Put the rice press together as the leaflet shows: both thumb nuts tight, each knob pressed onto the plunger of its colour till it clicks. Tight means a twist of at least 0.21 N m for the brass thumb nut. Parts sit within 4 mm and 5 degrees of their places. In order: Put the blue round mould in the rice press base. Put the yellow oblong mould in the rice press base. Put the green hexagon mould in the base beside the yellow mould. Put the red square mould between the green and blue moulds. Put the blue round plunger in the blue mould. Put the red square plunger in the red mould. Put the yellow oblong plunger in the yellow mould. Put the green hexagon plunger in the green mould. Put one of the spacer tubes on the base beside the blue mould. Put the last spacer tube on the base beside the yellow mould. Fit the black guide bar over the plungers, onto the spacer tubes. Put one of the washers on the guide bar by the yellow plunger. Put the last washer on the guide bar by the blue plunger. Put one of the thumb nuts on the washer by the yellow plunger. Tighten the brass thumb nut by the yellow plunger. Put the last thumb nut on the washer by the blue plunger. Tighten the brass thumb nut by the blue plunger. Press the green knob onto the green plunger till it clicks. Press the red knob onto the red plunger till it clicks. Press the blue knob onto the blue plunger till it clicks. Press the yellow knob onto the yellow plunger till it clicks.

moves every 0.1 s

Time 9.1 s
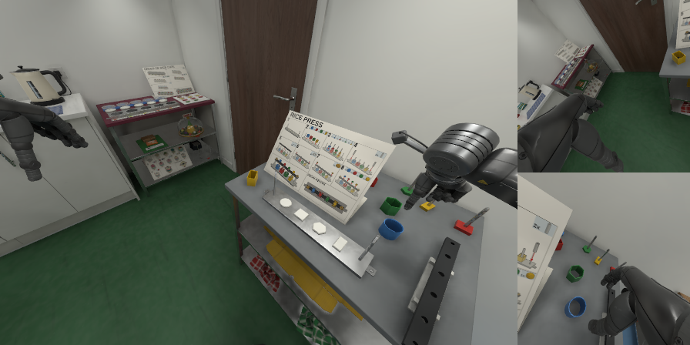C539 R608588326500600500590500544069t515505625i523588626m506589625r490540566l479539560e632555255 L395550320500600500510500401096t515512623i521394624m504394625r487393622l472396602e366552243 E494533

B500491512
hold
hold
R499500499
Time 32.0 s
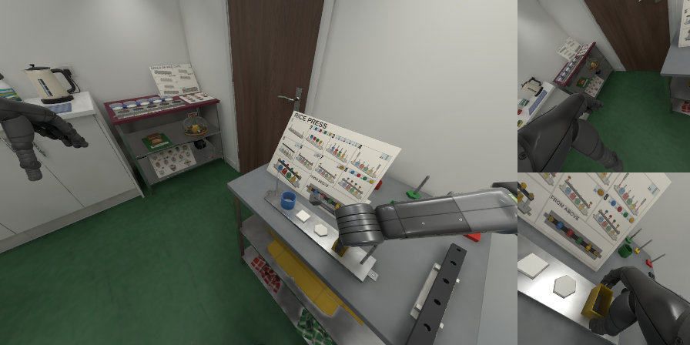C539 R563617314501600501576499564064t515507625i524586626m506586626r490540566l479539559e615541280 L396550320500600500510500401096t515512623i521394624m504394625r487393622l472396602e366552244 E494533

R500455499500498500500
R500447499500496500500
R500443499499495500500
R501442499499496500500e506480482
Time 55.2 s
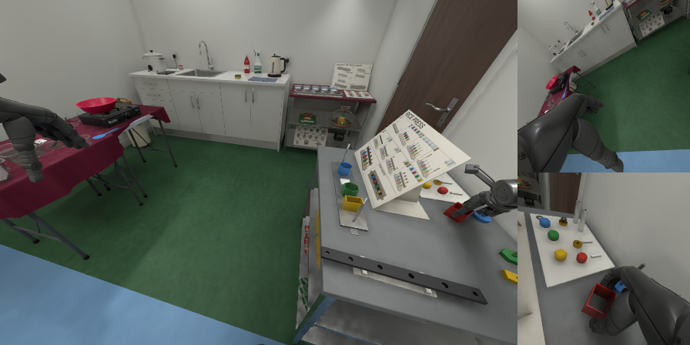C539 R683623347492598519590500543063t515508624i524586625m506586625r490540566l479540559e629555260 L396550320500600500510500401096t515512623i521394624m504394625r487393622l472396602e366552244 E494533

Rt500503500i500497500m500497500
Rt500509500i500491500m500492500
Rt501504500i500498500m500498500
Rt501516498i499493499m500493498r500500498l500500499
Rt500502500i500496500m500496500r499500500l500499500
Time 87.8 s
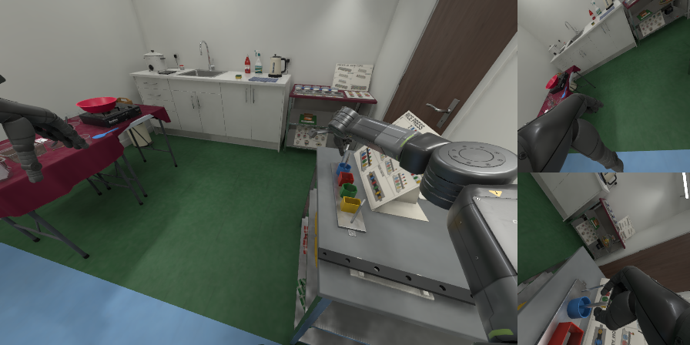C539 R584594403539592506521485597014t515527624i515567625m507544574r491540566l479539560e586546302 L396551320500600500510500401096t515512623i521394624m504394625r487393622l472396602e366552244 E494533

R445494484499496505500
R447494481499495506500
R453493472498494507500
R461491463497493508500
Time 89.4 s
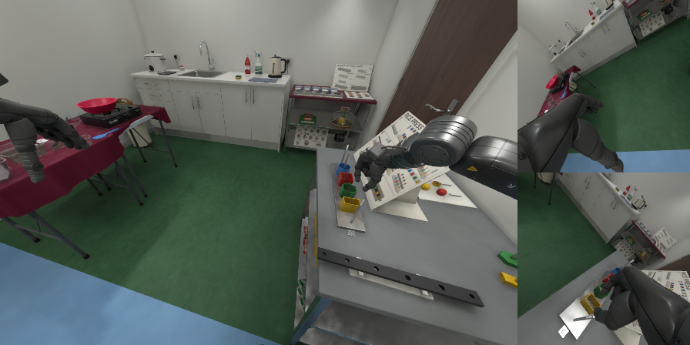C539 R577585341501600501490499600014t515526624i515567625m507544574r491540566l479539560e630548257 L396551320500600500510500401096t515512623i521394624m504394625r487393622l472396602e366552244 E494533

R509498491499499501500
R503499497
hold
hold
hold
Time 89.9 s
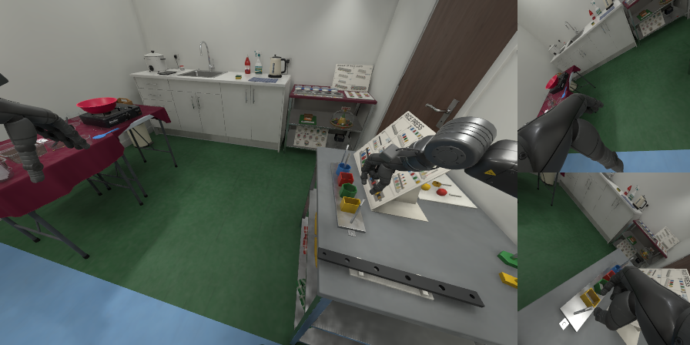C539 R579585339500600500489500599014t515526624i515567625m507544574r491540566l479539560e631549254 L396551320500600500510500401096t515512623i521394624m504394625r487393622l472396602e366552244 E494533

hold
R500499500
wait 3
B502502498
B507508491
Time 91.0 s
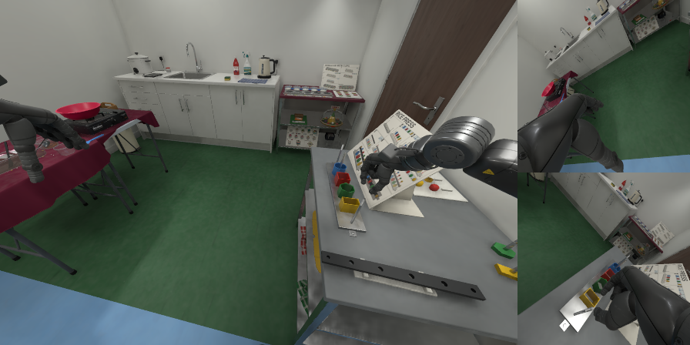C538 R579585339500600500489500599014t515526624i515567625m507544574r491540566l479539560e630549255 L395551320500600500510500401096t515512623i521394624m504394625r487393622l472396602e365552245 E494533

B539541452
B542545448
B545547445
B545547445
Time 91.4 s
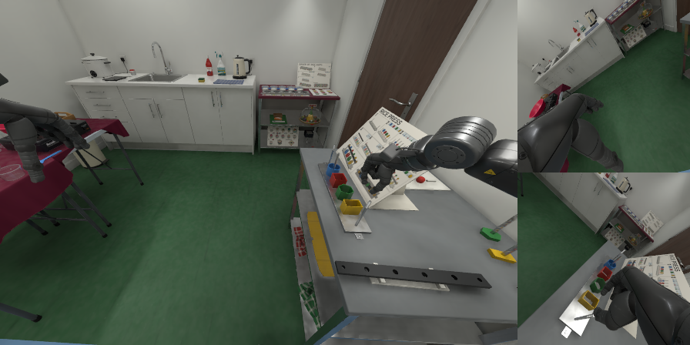C538 R579584339500600500489500599014t515526624i515567625m507544574r491540566l479539560e632549254 L396551320500600500510500401096t515512623i521394624m504394625r487393622l472396602e366552245 E494533

B545547445
B542544448
B538540453
B534536458
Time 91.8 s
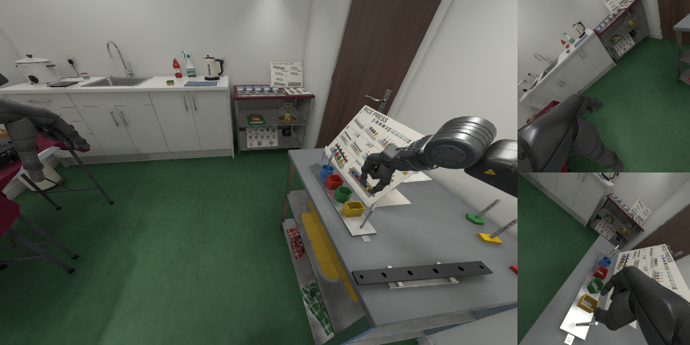C539 R579584339501600500489500599014t515526624i515567625m507544574r491540566l479539560e631549253 L396551320500600500510500401096t515512623i521394624m504394625r487393622l472396602e365552248 E494533

B528530465
B522524472
B514516482
B507508492
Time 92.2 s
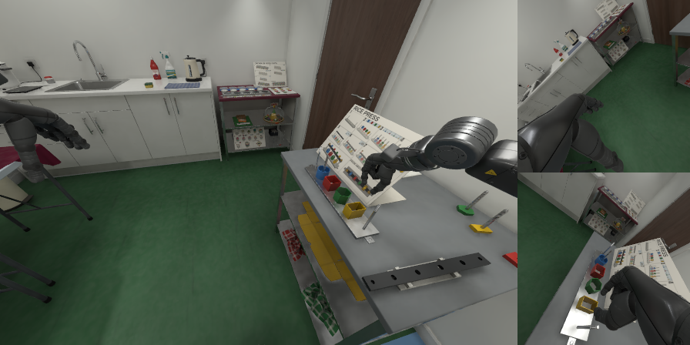C539 R580584338500600500489500599014t515526624i515567625m507544574r491540566l479539560e632549253 L396551320500600499510499401096t515512623i521394624m504394625r487393622l472396602e366552245 E494533

B505503495
B512504489
B523508479
B535512470
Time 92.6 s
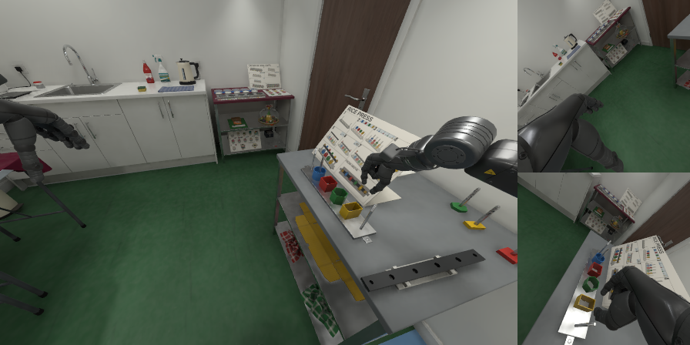C538 R579584339500600501489499599014t515526624i515567625m507544574r491540566l479539560e630549256 L395550320500600501510501401096t515512623i521394624m504394625r487393622l472396602e364552249 E494533

B545515462
B552517455
B557518450
B558518448
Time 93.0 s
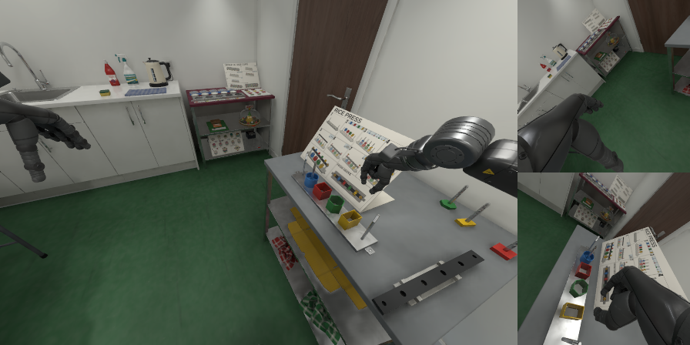C539 R579585339500600500489500599014t515526624i515567625m507544574r491540566l479539560e632549254 L396551320500600500510500401096t515512623i521394624m504394625r487393622l472396602e367552244 E494533

B560518447
B558518449
B555518452
B548516458
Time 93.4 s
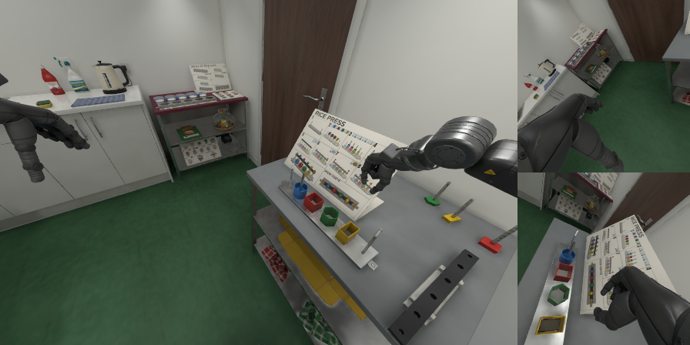C539 R579585338500600500489500599014t515526624i515567625m507544574r491540566l479539560e632549253 L396551320500600500510500401096t515512623i521394624m504394625r487393622l472396602e366552244 E494533

B540513465
B530510474
B520507483
B509503492
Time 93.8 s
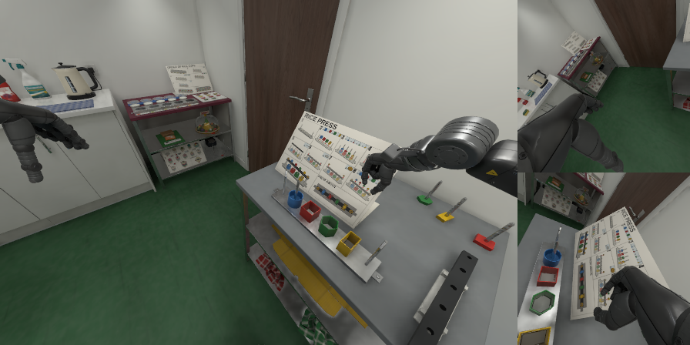C539 R579584338500600500489500599014t515526624i515567625m507544574r491540566l479539560e632549252 L396551319500600499510499401096t515512623i521394624m504394625r487393622l472396602e366552244 E494533

hold
hold
hold
hold
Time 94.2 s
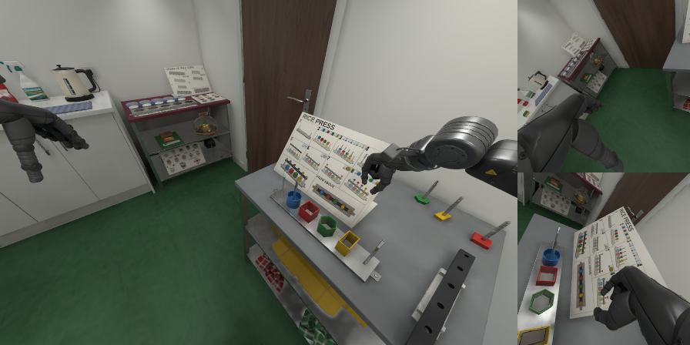C538 R579584338500600501489499599014t515526624i515567625m507544574r491540566l479539560e631549254 L396551320500600500510500401096t515512623i521394624m504394625r487393622l472396602e366552245 E494533

hold
hold
hold
hold
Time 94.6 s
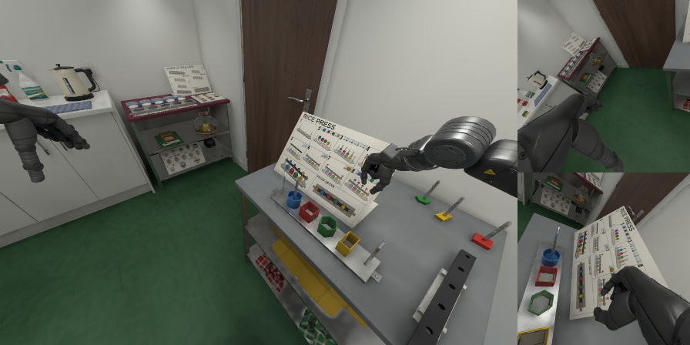C539 R579585339500600500489500599014t515526624i515567625m507544574r491540566l479539560e631549254 L396551320500600500510500401096t515512623i521394624m504394625r487393622l472396602e366552244 E494533

R501486499500503500500
R504472499500507500500
R509466498500510500500
R515468496500512500500
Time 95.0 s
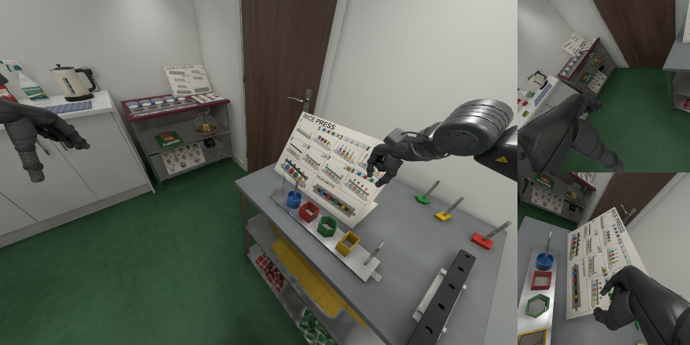C539 R581576338500600500498500600014t515526624i515567625m507544574r491540566l479539560e631547255 L396551320500600500510500401096t515512623i521394624m504394625r487393622l472396602e366552244 E494533

R519475496500515500500
R522483496500518500500
R525490495500519500500
R529493495500519500500
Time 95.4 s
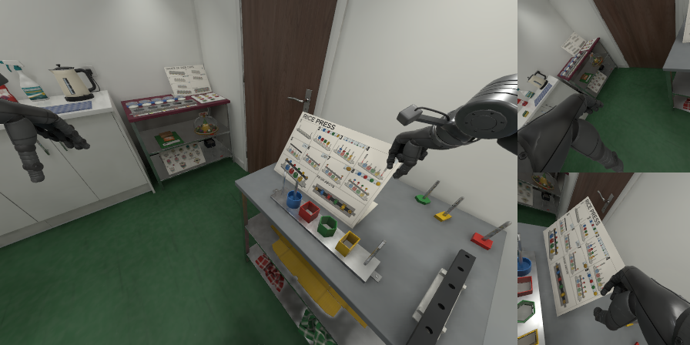C539 R590568337500600500522500598014t515526624i515567625m507544574r491540566l479539560e631546254 L396551320500600500510500401096t515512623i521394624m504394625r487393622l472396602e366552244 E494533

R532496494500519500500
R534498494500519499500
R535499494500520499500
R534500494499519500500
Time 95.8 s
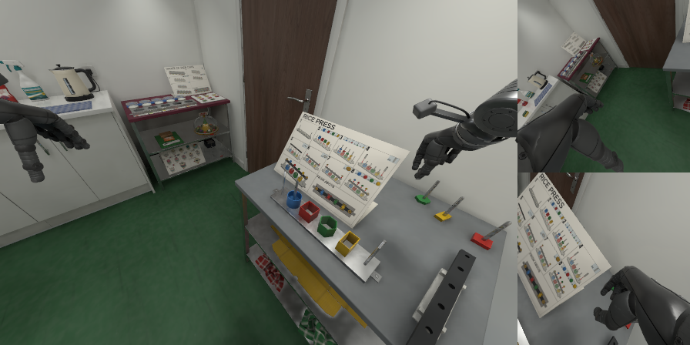C539 R604567335500600501548500588014t515526624i515567625m507544574r491540566l479539560e632548251 L396551320500600500510500401096t515512623i521394624m504394625r487393622l472396602e366552244 E494533

R535500493499519500500
R535499493500520500500
R534499494500519499500
R534499494500519499500
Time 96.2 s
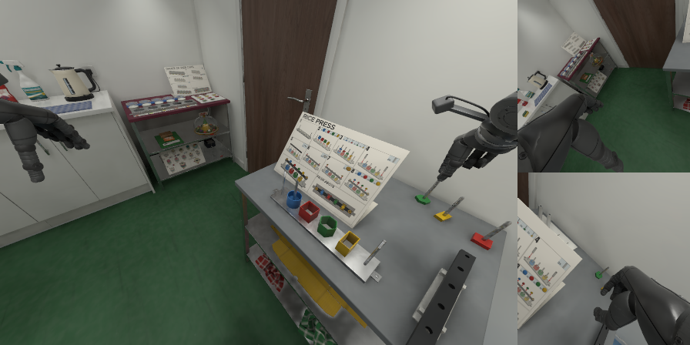C539 R619567332500600500571500571014t515526624i515567625m507544574r491540566l479539560e633549249 L396551320500600500510500401096t515512623i521394624m504394625r487393622l472396602e366552244 E494533

R534499494500519500500
R535499494500520500500
R534499494500519499500
R535499494500519499500
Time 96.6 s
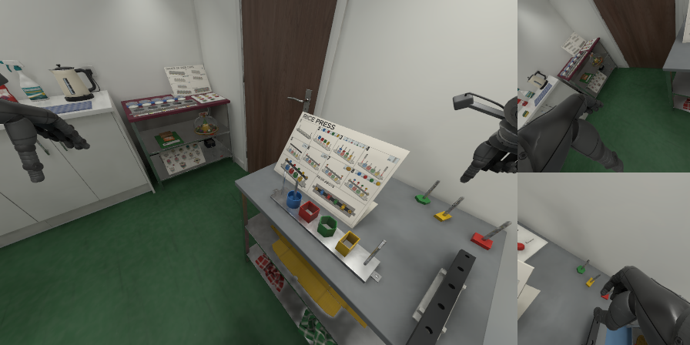C539 R633567330500600500588500548014t515526624i515567625m507544574r491540566l479539560e633550248 L396551320500600500510500401096t515512623i521394624m504394625r487393622l472396602e366552244 E494533

R534499493500519500500
R534499493500520500500e498496502
R535499494500520499500e497494504
R534499494500519499500
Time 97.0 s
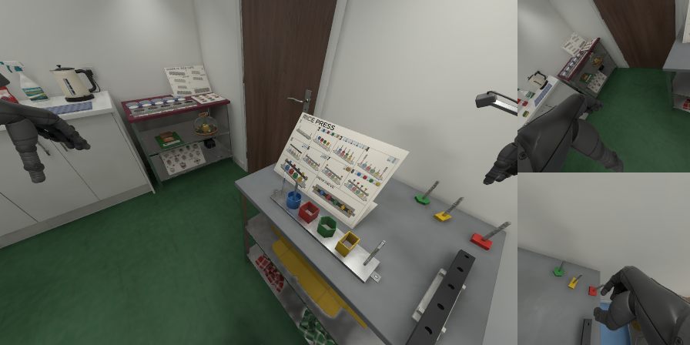C538 R648568328499600500598501521014t515526624i515567625m507544574r491540566l479539560e633549249 L396551320500600500510500401096t515512623i521394624m504394625r487393622l472396602e366552244 E494533

R533499494500519499500
R534499494500519499500
R532501494500519500500
R531502494500520500500
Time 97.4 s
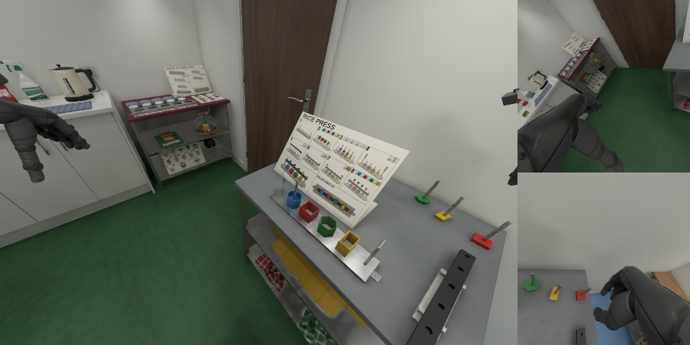C539 R661568326500600500600500497014t515526624i515567625m507544574r491540566l479539560e631547253 L396551320500600500510500401096t515512623i521394624m504394625r487393622l472396602e366552244 E494533

R529504494500520499500
R526507495500519499500
R522510496500519499500
R520514496500519499500
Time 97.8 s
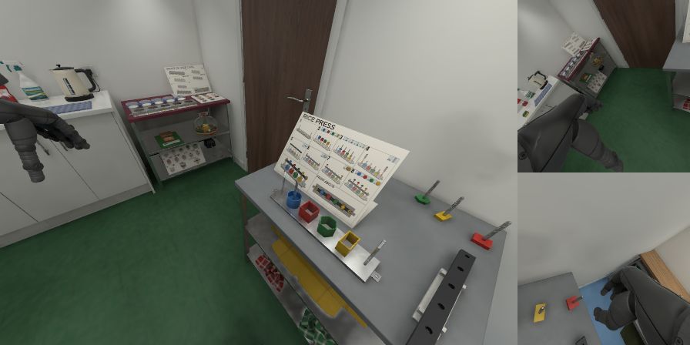C539 R674571324499600500594501466014t515526624i515567625m507544574r491540566l479539560e629545259 L396551320500600500510500401096t515512623i521394624m504394625r487393622l472396602e366552244 E494533

R520524496500518499500
R519535496500517500500
R514543497500516500500
R507546498500514499500
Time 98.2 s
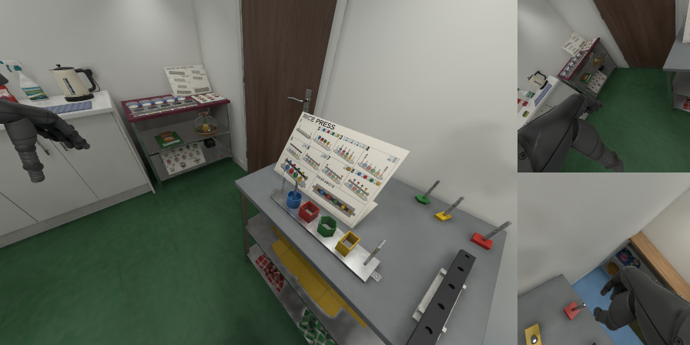C539 R681585322499600500582501443014t515526624i515567625m507544574r491540566l479539560e626547266 L396551320500600500510500401096t515512623i521394624m504394625r487393622l472396602e366552244 E494533

R502539499500510499500
R500528499500505500500
R499513499
hold
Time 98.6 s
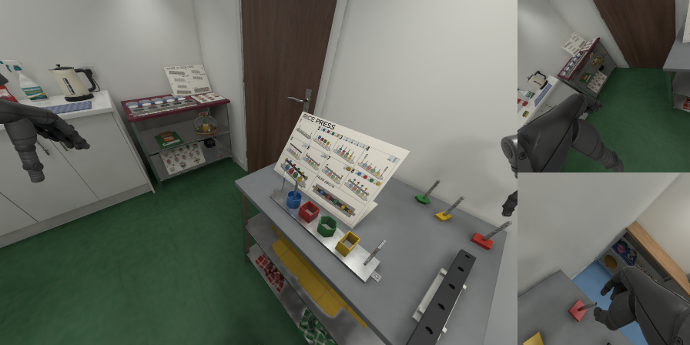C539 R682598322500600500577500436014t515526624i515567625m507544574r491540566l479539560e624552269 L396551320500600500510500401096t515512623i521394624m504394625r487393622l472396602e366552244 E494533

R499498499
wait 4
R499498499
hold
R499498499
R499498499
hold
hold
R499506500501502500500
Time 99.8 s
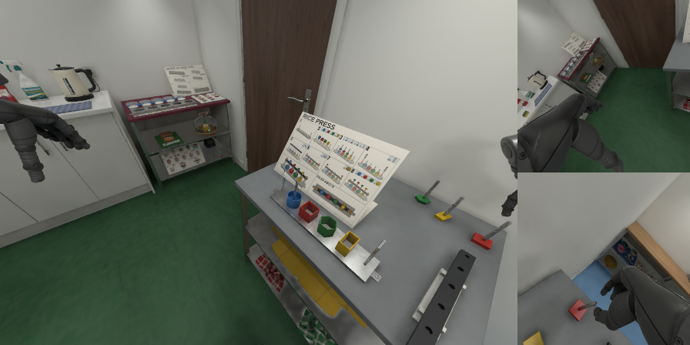C539 R682598322500600500577500436014t515526624i515567625m507544574r491540566l479539560e625552269 L396551320500600500510500401096t515512623i521394624m504394625r487393622l472396602e366552244 E494533

R500514500501503499500
R500517500500503499500
R500516500
R499513500
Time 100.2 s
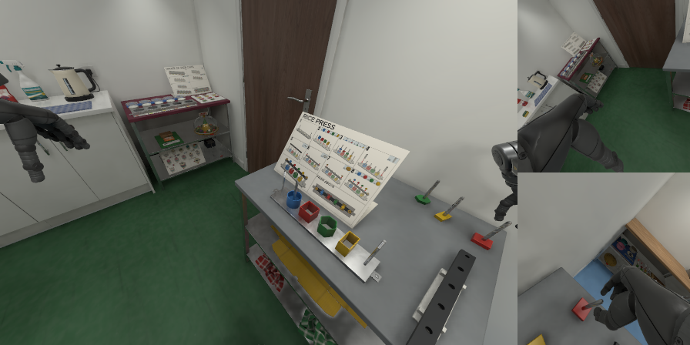C539 R682605323500600500575500433014t515526624i515567625m507544574r491540566l479539560e624554270 L396551320500600500510500401096t515512623i521394624m504394625r487393622l472396602e366552244 E494533

R499509499
R499505499
hold
hold
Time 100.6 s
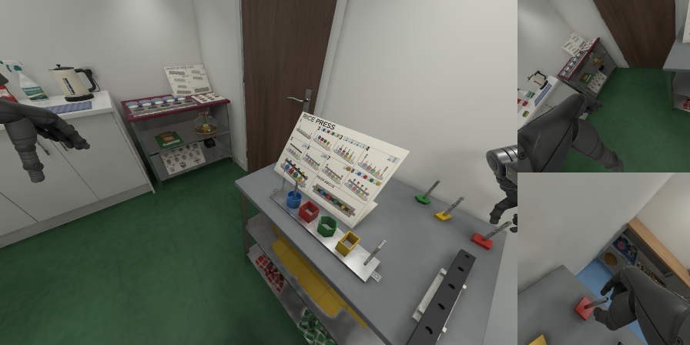C539 R682608323500600500575500433014t515526624i515567625m507544574r491540566l479539560e624555271 L396551320500600500510500401096t515512623i521394624m504394625r487393622l472396602e366552244 E494533

Rt500502501i500498500
Rt500504500i500495500
Rt500504500
Rt500505500i500495500
Ri500495500
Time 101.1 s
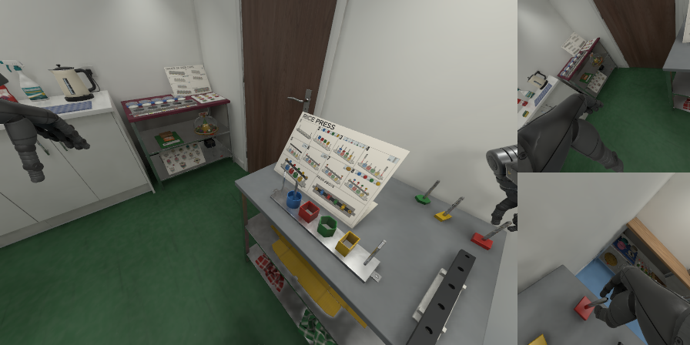C539 R682608323500600500575500433008t515530624i515562625m507544574r491540566l479539560e624555271 L396551320500600500510500401096t515512623i521394624m504394625r487393622l472396602e366552244 E494533

Rt500504500i500495500
Rt500504500i501495500
Rt500504500i501494500
Rt500502500i500499500
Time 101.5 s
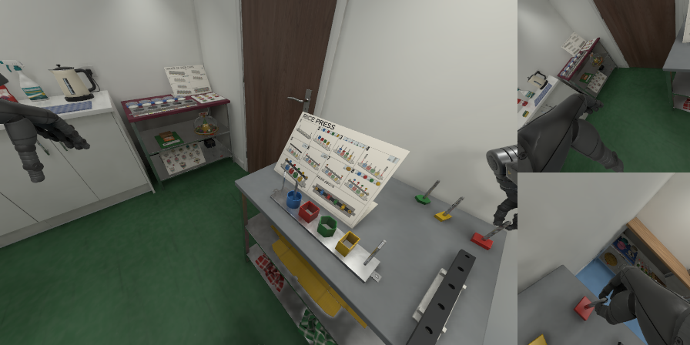C539 R682608323500600500575500433001t515535625i516557626m507544574r491540566l479539560e624555271 L396551320500600500510500401096t515512623i521394624m504394625r487393622l472396602e366552244 E494533

Rt501504499i501495498m500500499l500501499
R500497499t501507498i501492497m500500497r500500497l501500497
R500492499l501500497
R499485499t500508498i501492498m500500497r500500497l501500497
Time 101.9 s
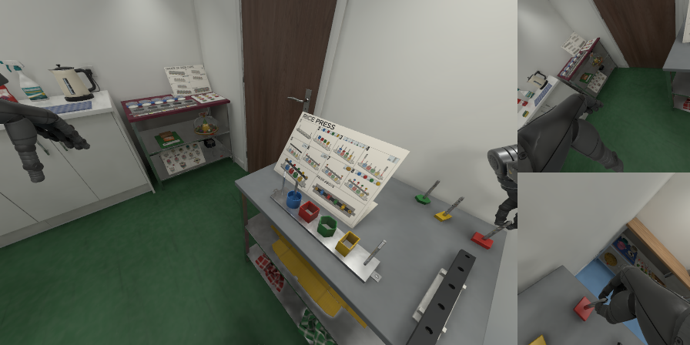C539 R682607322500600500575500433000t515535625i516556626m507544572r491540564l479539557e624555270 L396551320500600500510500401096t515512623i521394624m504394625r487393622l472396602e366552244 E494533

R499481499m500500497r500500497l500500497
R499480499m500500497
R499487499m500500497r499500497l500501498
hold
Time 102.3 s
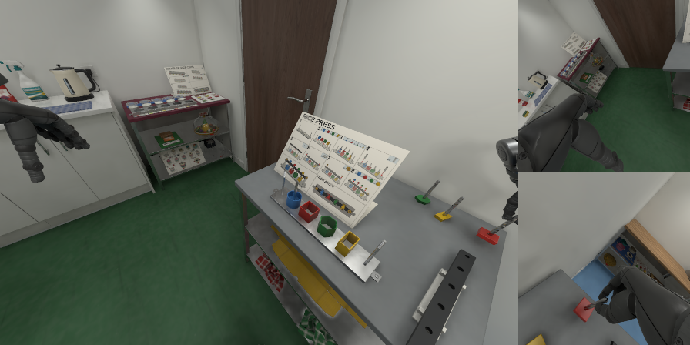C539 R682600323500600500575500433000t515536625i516556626m507544568r490540560l479539554e624553270 L396551320500600500510500401096t515512623i521394624m504394625r487393622l472396602e366552244 E494533

R499498499m500500497r500501498l500501499
hold
Rt501508497m500501498l500501499
R499492499500498500500r499501499l500501499
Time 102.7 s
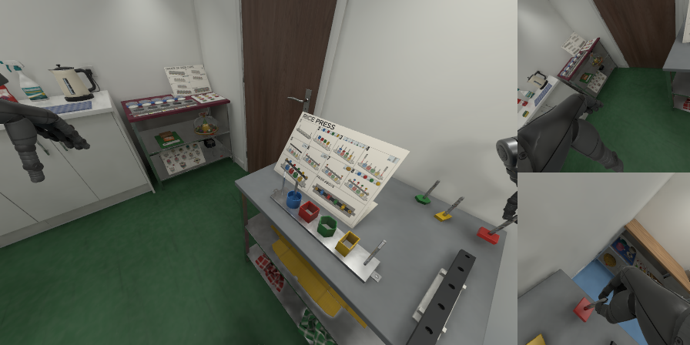C539 R682600323500600500575500433000t515536625i516556626m507544565r490541559l479540553e624553270 L396551320500600500510500401096t515512623i521394624m504394625r487393622l472396602e366552244 E494533

R499480499500495500500
R500465499500491500500
R499452499500487500500
R499444498500485500500
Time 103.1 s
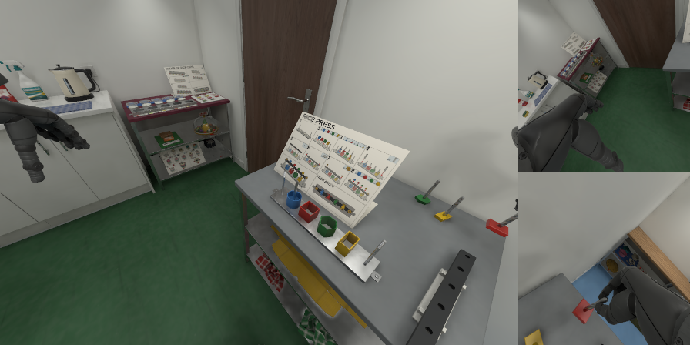C539 R682591323500600500580500441000t515536624i516556626m507545565r490542558l478541552e625548267 L396551320500600500510500401096t515512623i521394624m504394625r487393622l472396602e366552244 E494533

R499441499500484500500e503480489 Le499500500
R495442500500483499500e502480492
R489444501500482499500
R479449502500483499500
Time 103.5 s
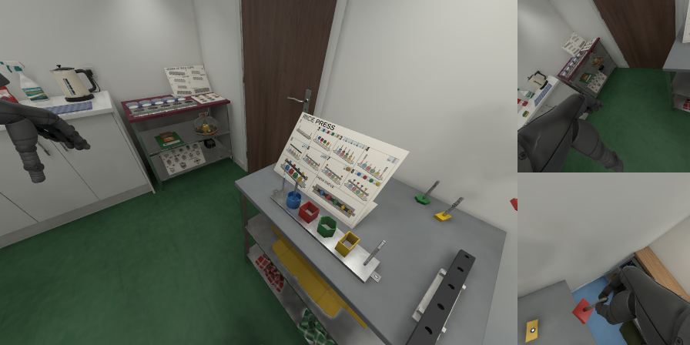C538 R680565323501600500594499465000t515536624i516556626m507545565r490542558l478541552e626541263 L396551320500600500510500401096t515512623i521394624m504394625r487393622l472396602e366552244 E494533

R468457504500484500500
R458470506500486500500
R451481508500489500500e501494492
R448490509500491500500e500486490
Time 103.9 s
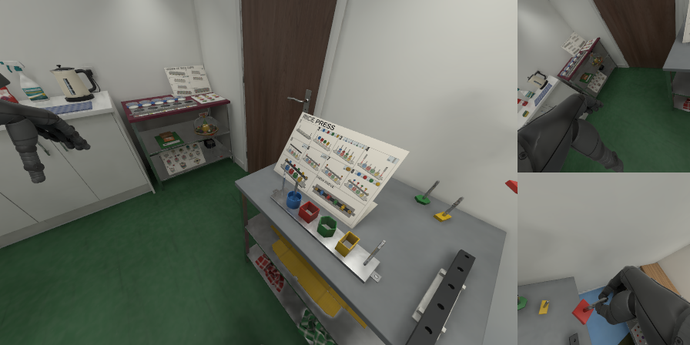C539 R665551325501600501599499484000t515536624i516556626m507545565r490542558l478541552e627538259 L396551320500600500510500401096t515512623i521394624m504394625r487393622l472396602e366552244 E494533

R444495509500491500500e498478491
R442498508500492500500e496478493
R442500507500492501500e494480498
R442499509500492501500t501507498i501492497r500501499e492481503
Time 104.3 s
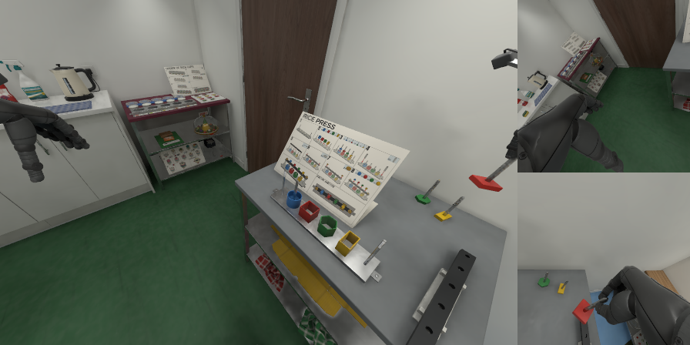C539 R641550329502600501600498497000t515536624i516556626m507545565r490542558l478541552e626530256 L396551320500600500510500401096t515512623i521394624m504394625r487393622l472396602e366552244 E494533

R442499510500491501500e490482507
R443500509500491501500e489484510
R443500509500492501500e487484513
R442499509500492501500e484483516
